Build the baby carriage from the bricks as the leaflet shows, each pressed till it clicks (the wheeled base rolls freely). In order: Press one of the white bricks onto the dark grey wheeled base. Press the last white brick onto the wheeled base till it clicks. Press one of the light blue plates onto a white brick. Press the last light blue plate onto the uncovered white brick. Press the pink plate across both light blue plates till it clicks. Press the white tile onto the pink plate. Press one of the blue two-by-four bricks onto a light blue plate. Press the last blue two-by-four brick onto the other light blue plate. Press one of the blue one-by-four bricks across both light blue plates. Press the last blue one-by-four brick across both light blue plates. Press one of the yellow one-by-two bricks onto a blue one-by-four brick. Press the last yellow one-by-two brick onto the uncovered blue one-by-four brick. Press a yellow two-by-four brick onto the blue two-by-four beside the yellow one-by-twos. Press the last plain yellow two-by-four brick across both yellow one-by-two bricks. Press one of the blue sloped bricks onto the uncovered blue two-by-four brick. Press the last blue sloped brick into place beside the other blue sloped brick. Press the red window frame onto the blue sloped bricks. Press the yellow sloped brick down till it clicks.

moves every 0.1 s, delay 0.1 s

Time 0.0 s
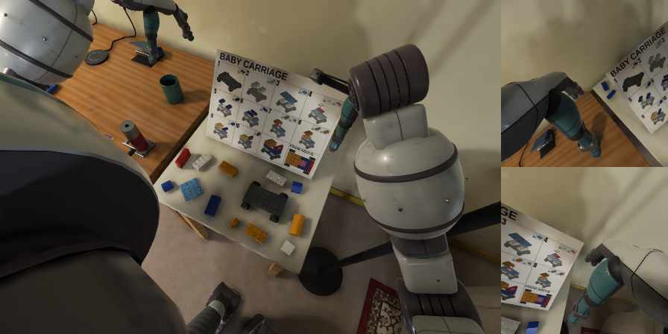C561 R563609342500600501562500579119t521486652i530630654m506630655e591627242 L442602411499600500438499421119t521513652i530370654m506370654e364595310 E538561

hold
L501495501
L502488503499500499500
L505480508497501496500
L509474516495501493500
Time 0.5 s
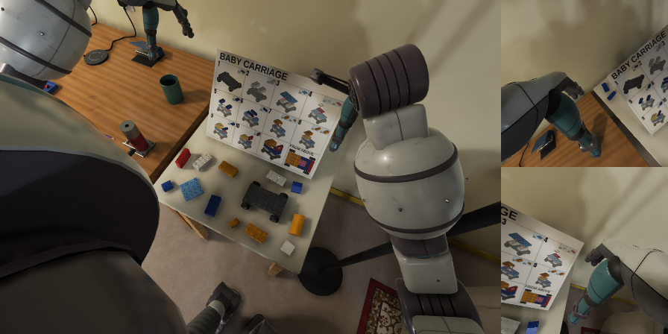C561 R563609342500600501562500579119t521486652i530630654m506630655e591627242 L442599412501600499438499422119t521513652i530370654m506370654e364593311 E538561

L514470524493501491500
L518469530492501490500
L522471533492501489500
L524473535492502489500e508459535
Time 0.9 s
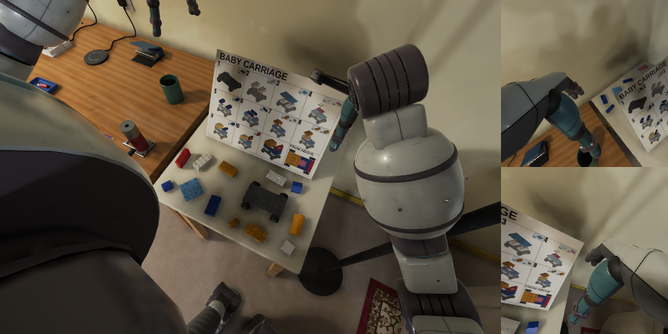C561 R563609342500600501562500579119t521486652i530630654m506630655e591627242 L449586422513598488436499423119t521514652i530370654m506370654e366583323 E538561

L522478533493501490500e506456530
L518483528494501492500e503456523
L516489524495500493500e503460518
L513495520497500494500e506478513
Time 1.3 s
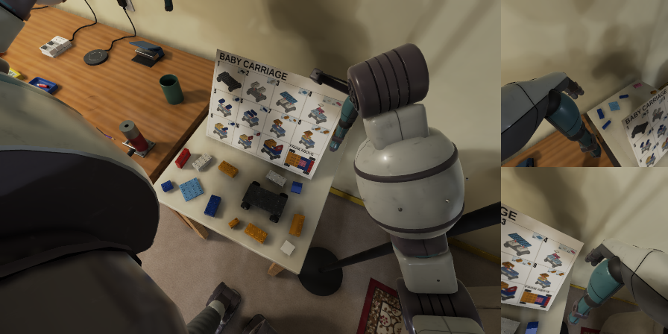C561 R563609341500600501562500579119t521486652i530630654m506630655e591627242 L458577434525594477435499424119t521514652i530370654m506370654e369564336 E538561

L510499515499500495500e510497510
L506503508
hold
hold
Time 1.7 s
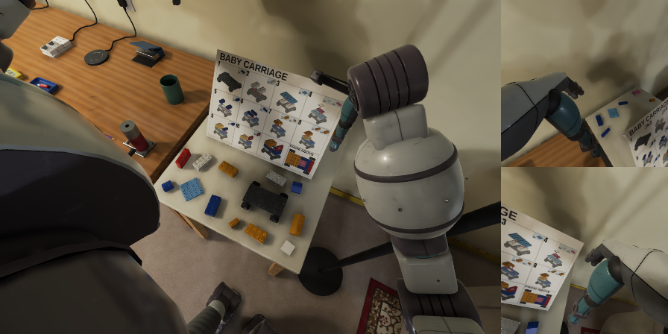C561 R563609342500600501562500579119t521486652i530630654m506630655e591627242 L462577439530592475435500424119t521514652i530370654m506370654e372560341 E538561

hold
hold
hold
L498494497
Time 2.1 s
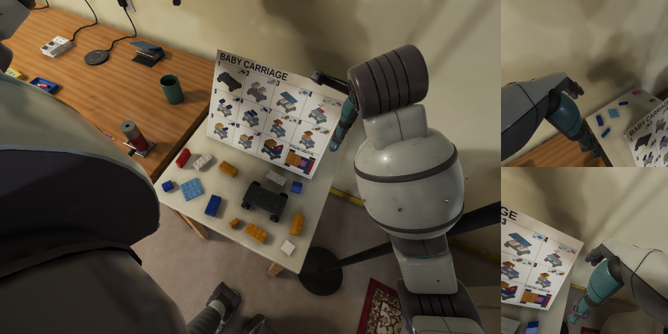C561 R563609342500600501562500579119t521486652i530630654m506630655e591627242 L462577440530592475435501424119t521514652i530370654m506370654e372560341 E538561

L495486493
L489479485e494505493
L483477478499500500500e496520490
L477478471e494526485
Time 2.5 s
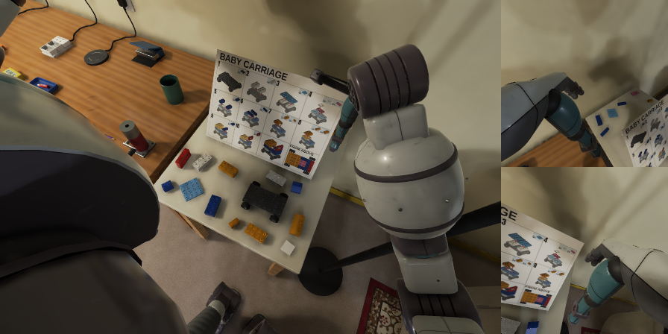C561 R563609342500600501562500579119t521486652i530630654m506630655e591627242 L459571435530592475435501424119t521514652i530370654m506370654e370559340 E538561

L472477466e492525482
L469478462
L468480460
L469480460
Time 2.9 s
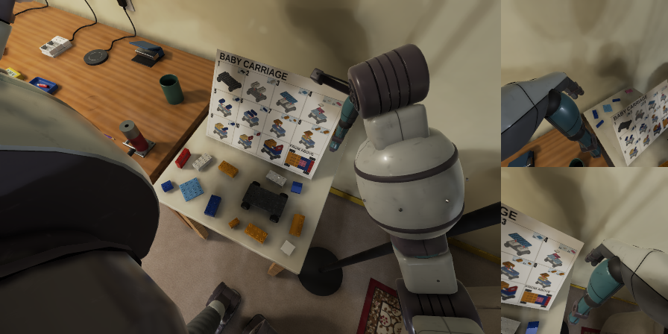C561 R563609342500600501562500579119t521486652i530630654m506630655e591627242 L447561421530592475435501424119t521514652i530370654m506370654e368571332 E538561

L469482460
L469484460
L468485459e495516483
L467487459e485505476
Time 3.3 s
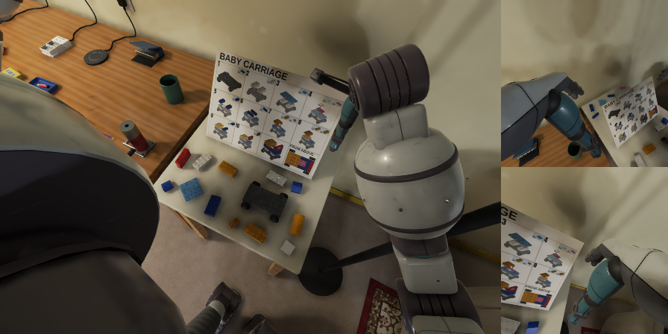C561 R563609342500600501562500579119t521486652i530630654m506630655e591627242 L434554404530592476435501424119t521514652i530370654m506370654e367581325 E538561

L467489458e476497469
L468492459e472493464
L470497462e473494461
L477502471e481498468
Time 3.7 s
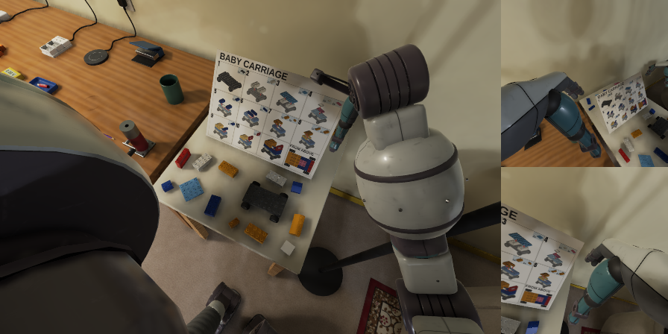C561 R563609341500600501562500579119t521486652i530630654m506630655e591627242 L421550387530592475435501424119t521514652i530370654m506370654e359583313 E538561

L485508481e488501476
L493508491e493501485
hold
L500501500
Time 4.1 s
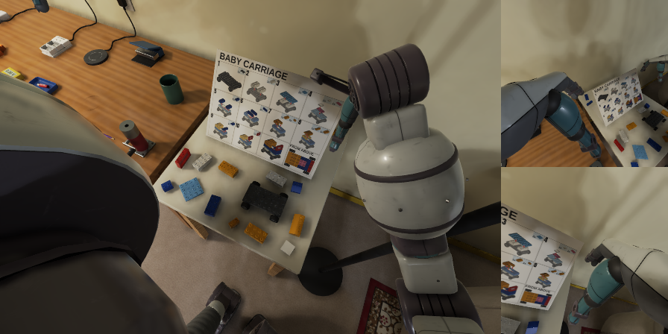C561 R563609342500600501562500579119t521486652i530630654m506630655e591627242 L415552380530592475435501424119t521514652i530370654m506370654e353583302 E538561

hold
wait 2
B500500499
B497502495
B493506489
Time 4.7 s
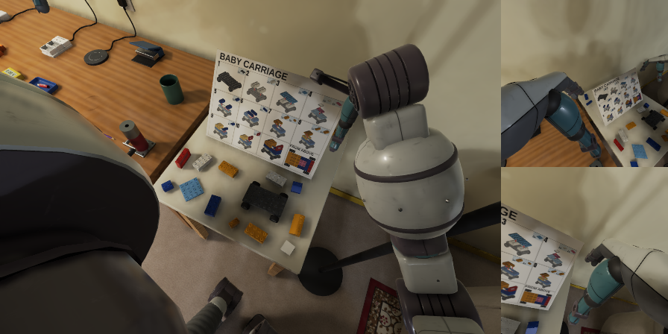C561 R563609342500600501562500579119t521486652i530630654m506630655e591627242 L415552380530592474435500424119t521514652i530370654m506370654e353583302 E538561

B489510481
B485513474
B480517467
L499500500 B476520460
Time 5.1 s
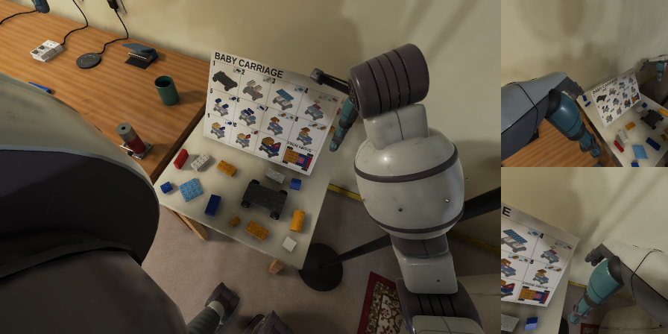C561 R563609342500600501562500579119t521486652i530630654m506630655e590627242 L415552380530592474435500424119t521514652i530370654m506370654e353583302 E538561

B473524454
B470527448
B467530442
B465533437
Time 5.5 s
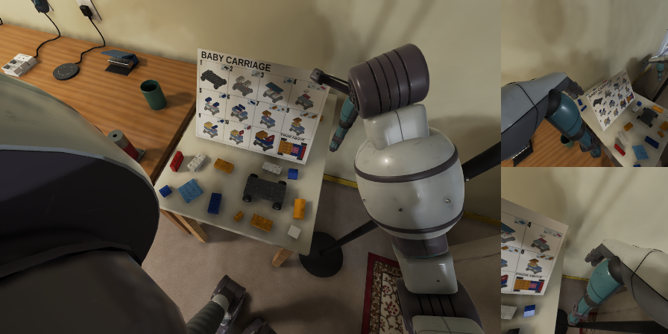C561 R563609342500600501562500579119t521486652i530630654m506630655e590627242 L415552380529592474435500424119t521514652i530370654m506370654e352582302 E538561

B462536432
B459538428
B457540424
B456541422
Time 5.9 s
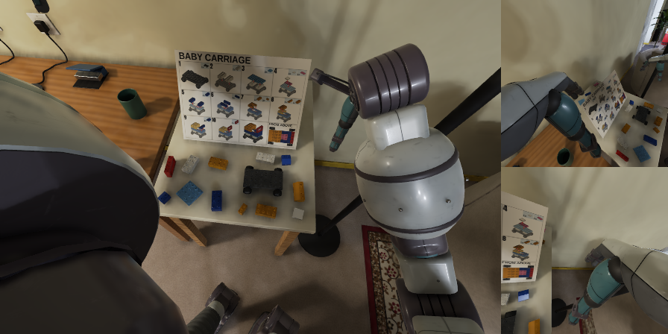C561 R563609342500600501562500579119t521486652i530630654m506630655e590627242 L415552380529592474435500424119t521514652i530370654m506370654e352582302 E538561

B456542420
B455543418
B454544417
B453545417
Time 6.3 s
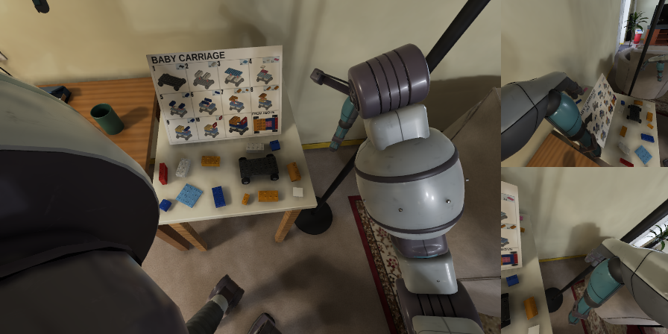C561 R563609342500600501562500579119t521486652i530630654m506630655e591627242 L415552380529592474435500424119t521514652i530370654m506370654e353582302 E538561

B453545417
B454544418
B455542420
B457541422
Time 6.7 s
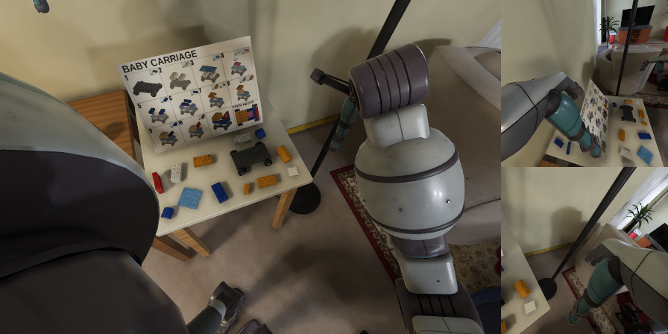C561 R563609342500600501562500579119t521486652i530630654m506630655e591627242 L415552380529592474435500424119t521514652i530370654m506370654e353582302 E538561

B458539425
B460538428
B462535433
B465533438
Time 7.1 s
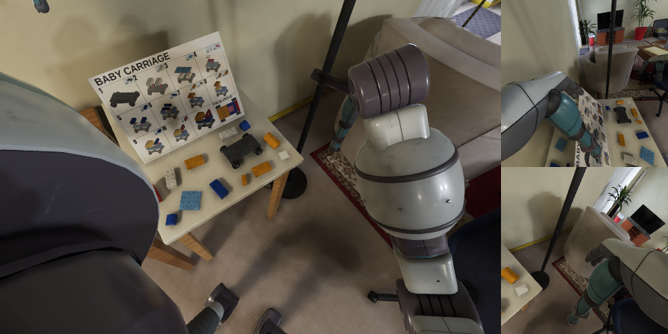C561 R563609342500600501562500579119t521486652i530630654m506630655e591627242 L415552380529592474435500424119t521514652i530370654m506370654e353582302 E538561

B468530443
B471527448
B474523454
B477519461
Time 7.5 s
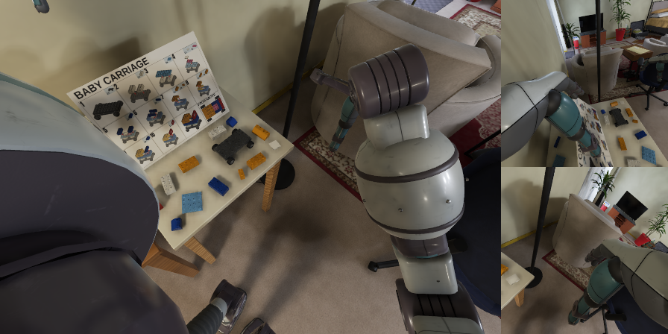C561 R563609342500600501562500579119t521486652i530630654m506630655e591627242 L415552380530592474435500424119t521514652i530370654m506370654e353582302 E538561

B481516468
B485513475
B489509482
B493505489
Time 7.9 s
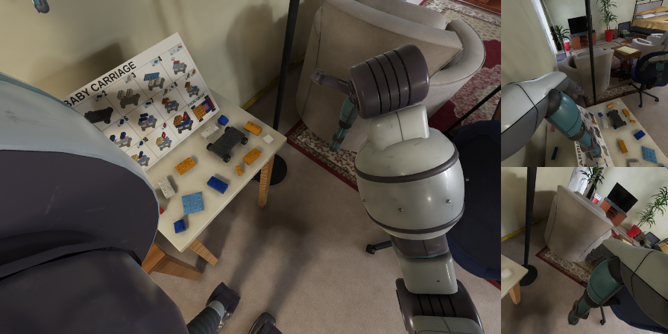C561 R563609342500600501562499579119t521486652i530630654m506630655e591627242 L415552380530592474435500424119t521514652i530370654m506370654e353583302 E538561

hold
hold
hold
hold
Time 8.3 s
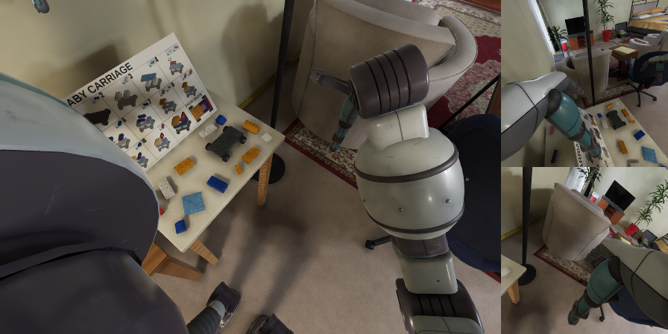C561 R563609342500600501562500579119t521486652i530630654m506630655e591627242 L415552380530592474435500424119t521514652i530370654m506370654e353583302 E538561

hold
hold
hold
hold
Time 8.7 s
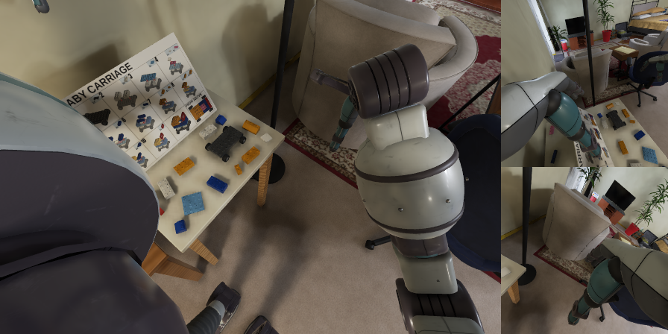C561 R563609342500600501562500579119t521486652i530630654m506630655e591627242 L415552380530592474435500424119t521514652i530370654m506370654e353583302 E538561

hold
E512496
E536487
E563476
E577471
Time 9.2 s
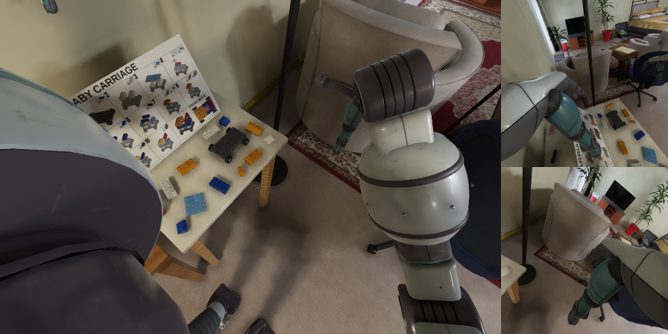C560 R568609339500600501565500576119t521486652i530630654m506630655e591627238 L422553384528592473431500427119t521514652i530370654m506370654e356583308 E541560

E569474
hold
hold
hold
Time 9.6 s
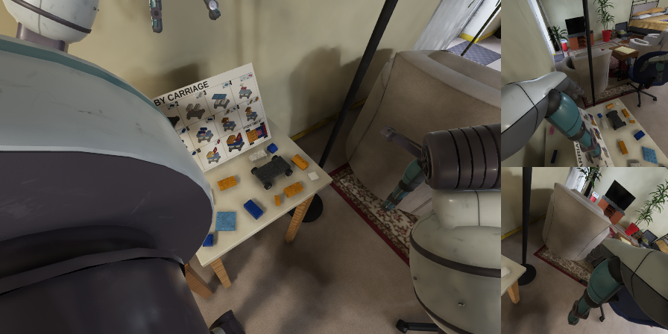C554 R595611314500600501584500555119t521486652i530630654m506630655e589629211 L467554398520592466414500449119t521514652i530370654m506370654e383585344 E557554

hold
hold
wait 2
L504500499500499500500t500498501i500502501m500503500
L508503498501498500500t500494501i500506501m500506500
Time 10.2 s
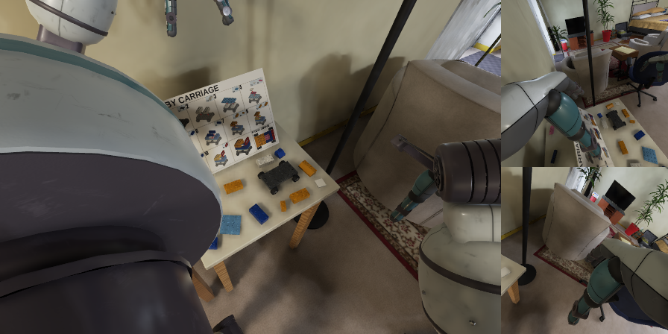C553 R597611311500600501585500552119t521486652i530630654m506630655e588629209 L472555399519592466412500452119t521514652i530370654m506370654e386585347 E558553

L514514496502493501500t500491501i500509501m500509500
L517527495503488502500t500490501i500510500m500510500
L518535494503485502500t500490500i500510500m500511500
L518536494504483502500t500490500i500510500m500511500
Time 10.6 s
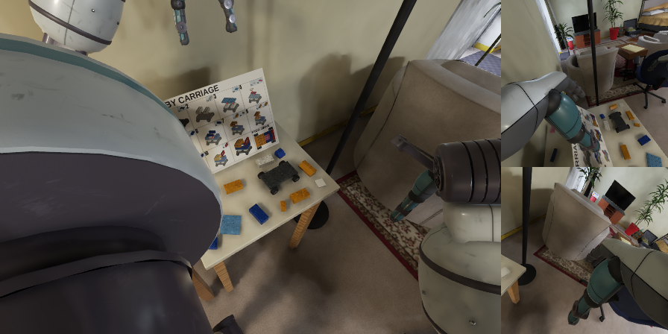C553 R597612311500600501585500552119t521486652i530630654m506630655e588629209 L477560398520593470417500444104t522504653i530381655m506379654e385588344 E558553

L518537494504483502500t500489500i500510500m500511500
L518538494504483502500t500489500i500510500m500511500
L518538494504482503500t500489500i500510500m500511500
L518538494503482503500t500490500i500511500m500511500
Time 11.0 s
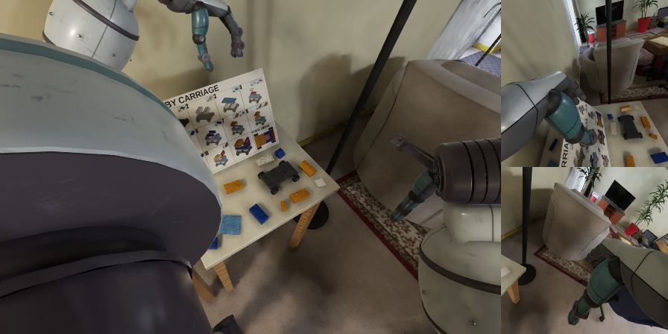C553 R597611311500600501585500552119t521486652i530630654m506630655e588629209 L484576396523595480433500425077t522491653i530394655m506393654e382596335 E558553

L517538494503483503500t500490500i500511500m500511500
L517538495503483504500t500491500i500511500m500511500
L517538495503482504500t500492500i500505500m500505500e497501495
L518539495503482504500t500498500i500504500m500503500
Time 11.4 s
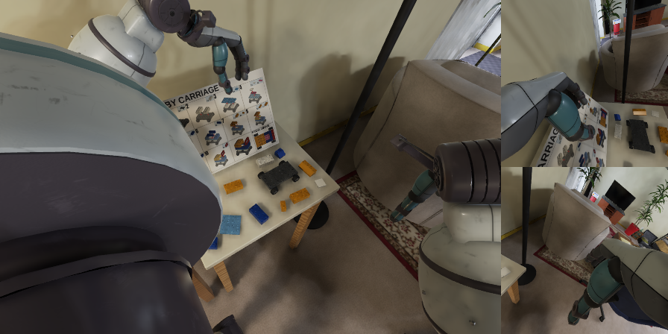C553 R597611311500600501585500552119t521486652i530630654m506630655e588629209 L491592394522597489454501411051t522479653i530408655m506408654e381599330 E558553

L518539495502483504500t500497500
L517539495502483504500t500499500i500503500m500502500
L517538496502483505500t500493499i500505499m500503499
L517538495501483505500t500499500i500500499m500501500e514496522
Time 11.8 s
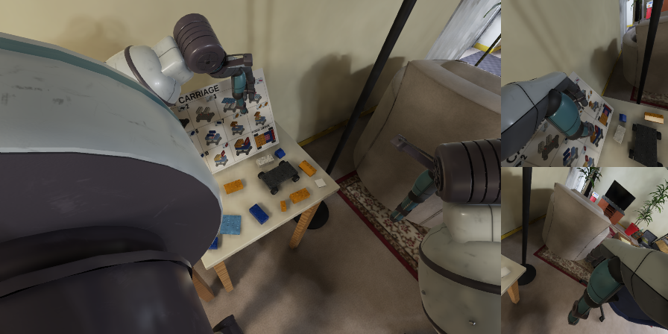C553 R597612312500600501585500552119t521486652i530630654m506630655e588629209 L498609392518598497478501402043t522474653i530412655m506411654e382599331 E558553

L518538496500483505500i500498500m500499500
L517539496500483505500
L517538497501483505500
L516539496500483505500
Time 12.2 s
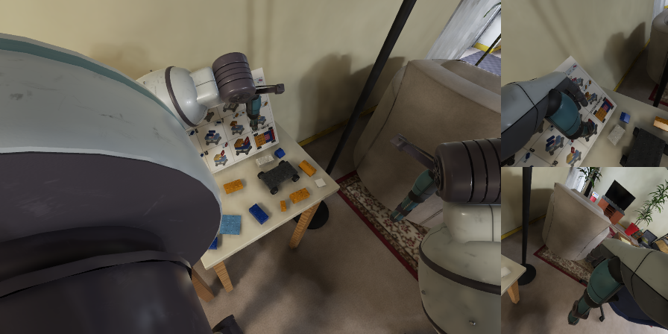C553 R596611311500600501585500552119t521486652i530630654m506630655e588629209 L505624391511599502503502400041t522473653i530412654m506411654e390598341 E558553

L516539496499483505500
L515540496499483504500
L515540497499484504500e537528501
L513538497499486504500e534526498
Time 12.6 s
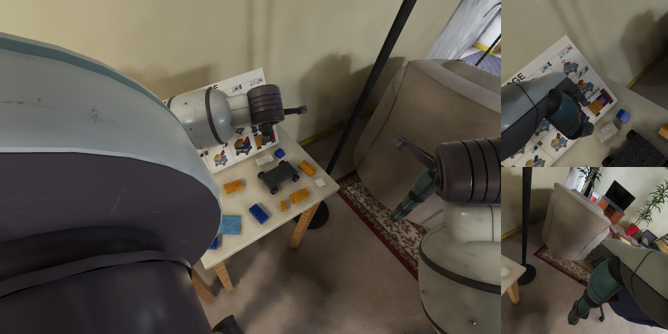C553 R596611311500600500585500552119t521486652i530630654m506630655e588629209 L511641389503600504528503404042t522473653i530411655m506411654e404606347 E558553

L509530498499491503500e523519496
L505523498499496501500e510512495
L502512499e503505497
hold
